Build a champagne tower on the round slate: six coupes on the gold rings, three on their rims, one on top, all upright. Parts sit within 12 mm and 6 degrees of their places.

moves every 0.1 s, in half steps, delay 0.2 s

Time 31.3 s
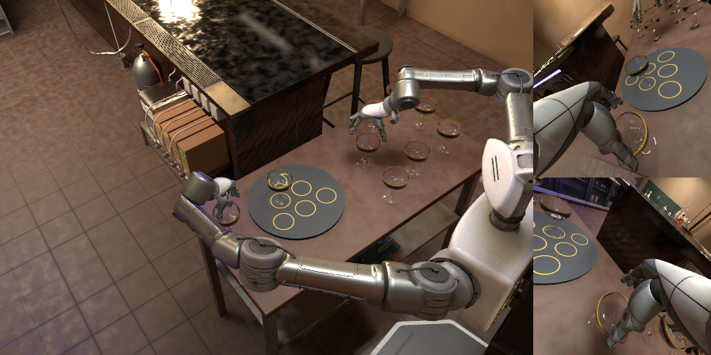C546 R575801585500600500414500551103t509491633i525609636m507611636r488612631e684746572 L451803508500600500464500407104t509509633i525389635m506389635r489388631e483742412

hold
hold
hold
R499498497
R498500496
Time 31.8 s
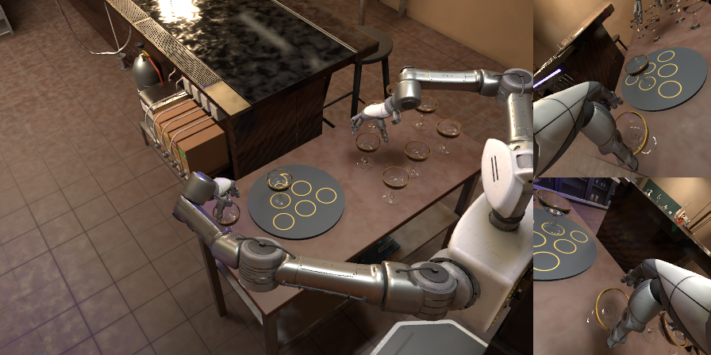C546 R576802586500600500414500551103t509491633i525609636m507611636r488612631e684747572 L451803508500600500464500407104t509509633i525389635m506389635r489388631e483742412

hold
R501498496
hold
hold
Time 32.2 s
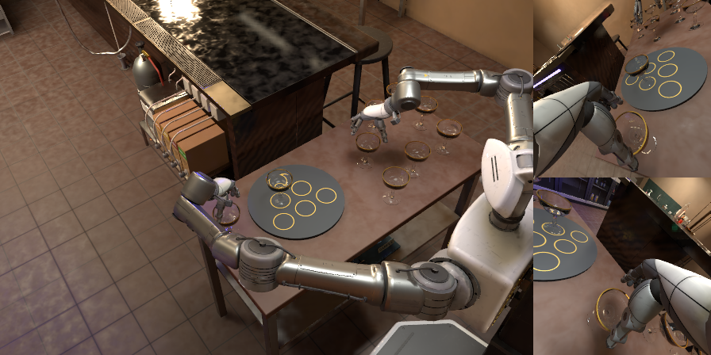C546 R575803586500600500414500551103t509491633i525609636m507611636r488612631e684747572 L451803508500600500464500407104t509509633i525389635m506389635r489388631e483742412

R501512498
R500526500
R500538500
R500540500t500503500m500499499r500498500
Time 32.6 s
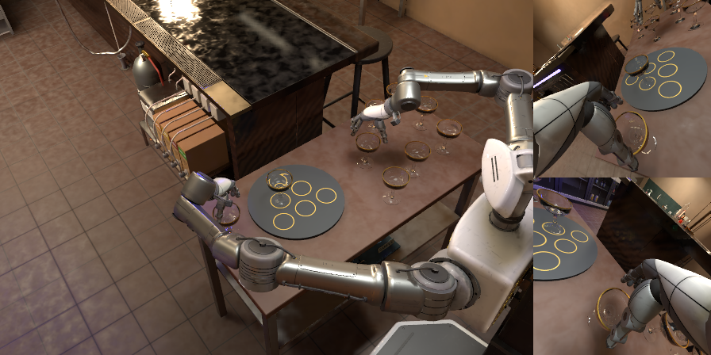C546 R575804585500600500414500551103t509491633i525609636m507611636r488612631e684747572 L451803508500600500464500407104t509509633i525389635m506389635r489388631e483742412

R501534498t501506500i500498499m500496499r500494500
R502524497t501509500i500495499m500492500r500491500
Rt502510500i500493499m500490500r500490500
Rt502510500i500506498m500489500r500489500
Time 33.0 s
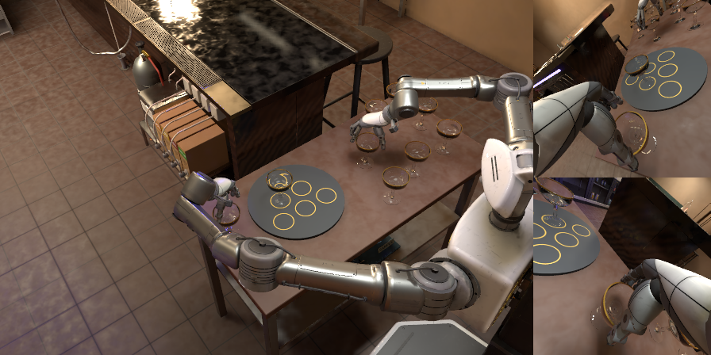C546 R575812586500600500414500551095t510496634i525606637m507608635r488608631e684751572 L451803508500600500464500407104t509509633i525389635m506389635r489388631e483742412

R501498498t501506500m500499500r500489500
Rt500506500i500498500m500499500r500499500
Rt500512501i500489501m500497500r500499500
Rt501517501i500487501m500495500
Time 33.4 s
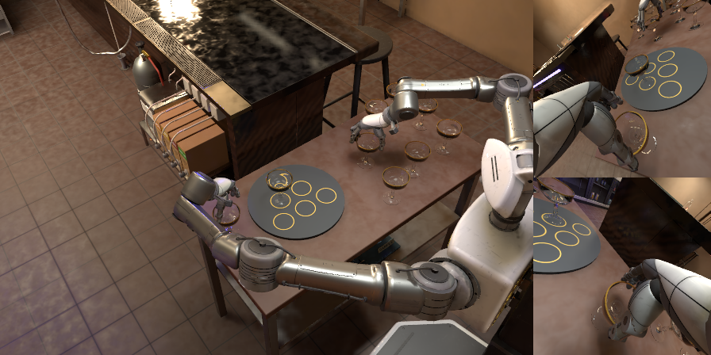C546 R575813586500600500414500551089t511502633i525611635m507602635r488598631e684751572 L451803508500600500464500407104t509509633i525389635m506389635r489388631e483742412

R499496497t500516501
R498482499t500515500i499494500m500492500r501496501
R492466497t500515500
R471450493t500515500
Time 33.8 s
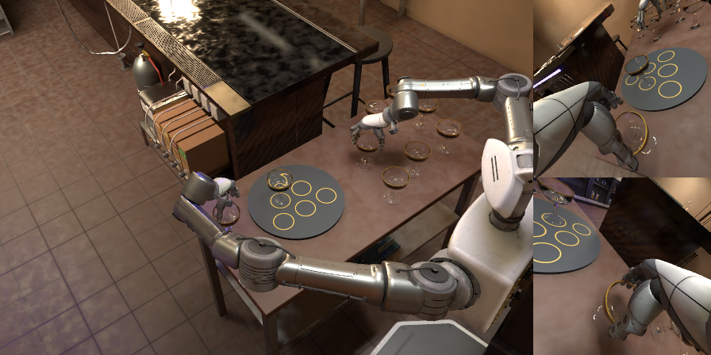C546 R575813585500600500414500551081t511504634i525600636m507603635r488601631e684751572 L451803508500600500464500407104t509509633i525389635m506389635r489388631e483742412

R445444485t500515500r501497500
R420450480t500515500
R403460476t500515500
R397470475t500515500
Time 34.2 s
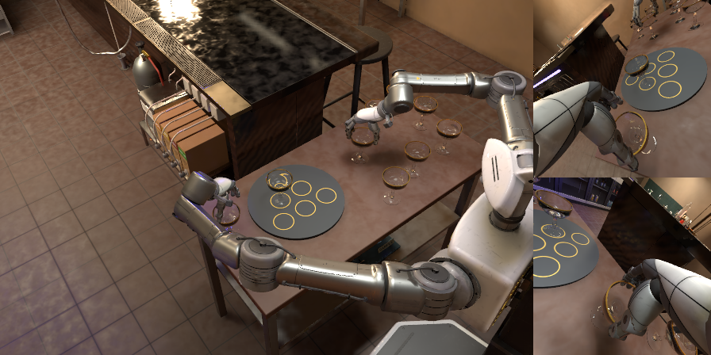C546 R567803584500600500414500551081t511504634i525600636m507603635r489600631e678749574 L451803508500600500464500407104t509509633i525389635m506389635r489388631e483742412

R395476473t500515500r500497500
R398482473t499515500
R398486473t499515500
R395488473t499515500
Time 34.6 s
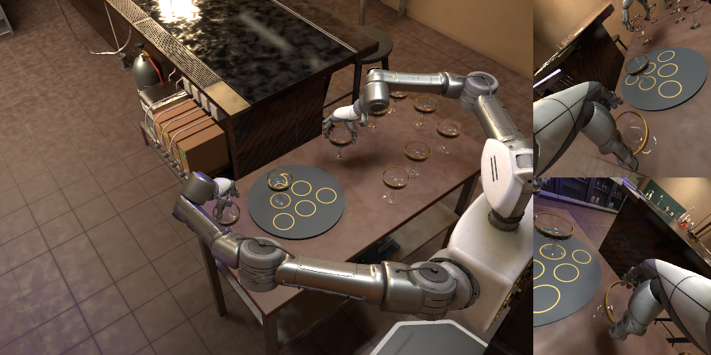C546 R546798579501600500414501551081t511504634i525600636m507603635r488600631e657750575 L451803508500600500464500407104t509509633i525389635m506389635r489388631e483742412

R394492475t499515500
R394496475t499515500
R396500476t499515500i500495501
R397502475t499515500
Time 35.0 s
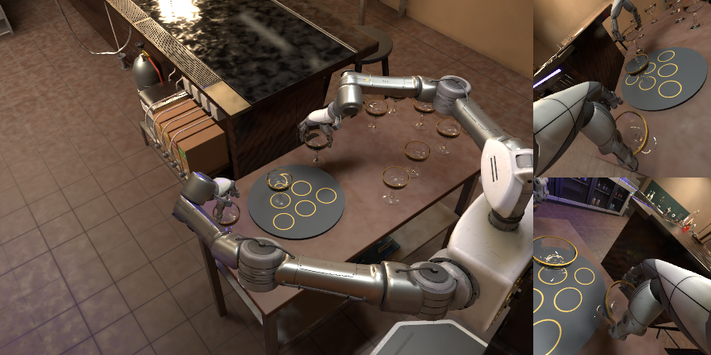C546 R524797574501600499414501551081t511504634i525600636m507603635r488600631e635751573 L451803508500600500464500407104t509509633i525389635m506389635r489388631e483742412

R397506475t499515500
R400512477t499515500
R408520480t499515500r501497500
R433524485502502504500t499515500
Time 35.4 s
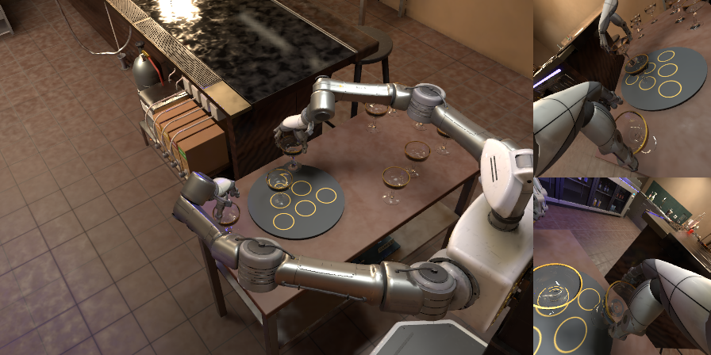C546 R502798569501600499414501551081t511504634i525600636m507603635r488600631e614751564 L451803507500600500464500407104t509509633i525389635m506389635r489388631e483742412

R461526491t499515500
R485514497t498515499
R498504499t498515499
Rt498515500
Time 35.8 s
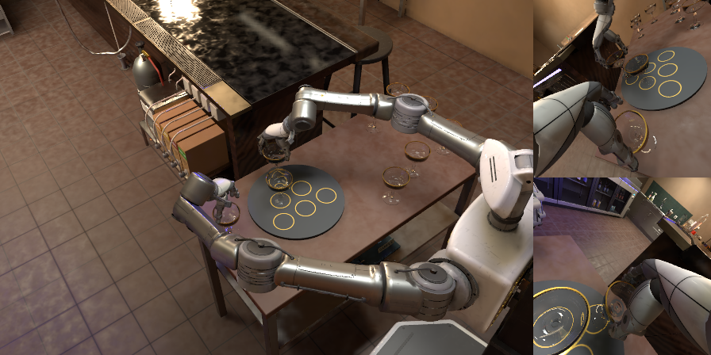C546 R489803566501600500414501552081t511504634i525600636m507603635r489601631e599753555 L451803507500600500464500407104t509509633i525389635m506389635r489388631e483742412

Rt498515500
Rt498515500
Rt498515500
Rt498515500
Rt498515500
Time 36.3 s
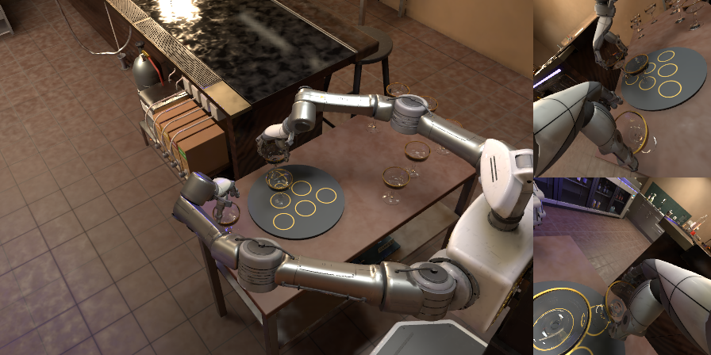C546 R489803566500600500414500552081t511504634i525600636m507603635r489600631e599753554 L451803507500600500464500407104t509509633i525389635m506389635r489388631e483742412

R506496502t498515500
Rt498515500
R506496502t498515500
Rt498515500
Rt498515500
Rt498515500
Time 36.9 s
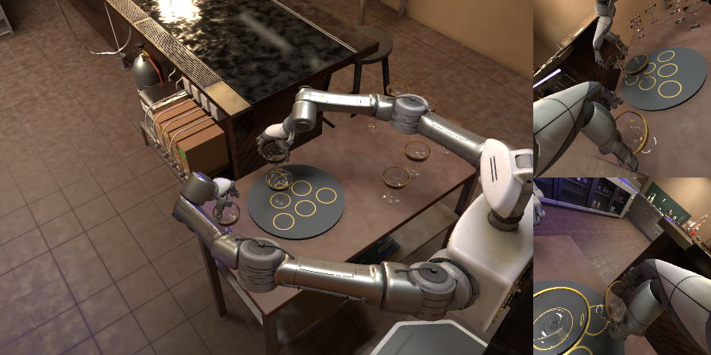C546 R489803567500600500414500552081t511504634i525600636m507603635r489600631e599753555 L451803507500600500464500407104t509509633i525389635m506389635r489388631e483742412

R503502495t498515500
R503510488t498515500
R503520485t498515500
R503524488t498515500
R503524492t498515500
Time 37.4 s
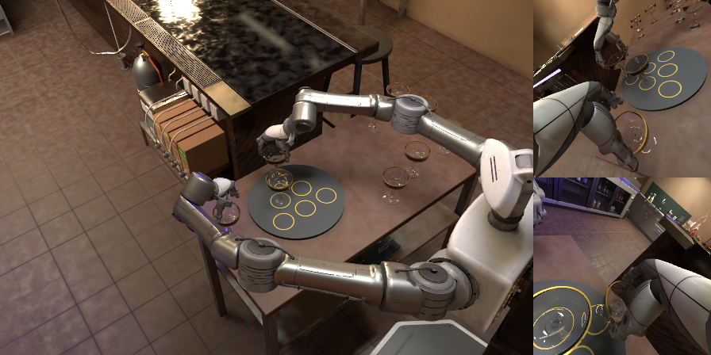C546 R489805566500600500414500552081t511504634i525600636m507603635r489600631e599754555 L451803507500600500464500407104t509509633i525389635m506389635r489388631e483742412

R505516496t498515500i499495500
R504508498t499508500i499497500m500496500r500498500
R503498499t500501500i500499500m500499500r500499500
Rt500499500i500501500m500501500r500501500
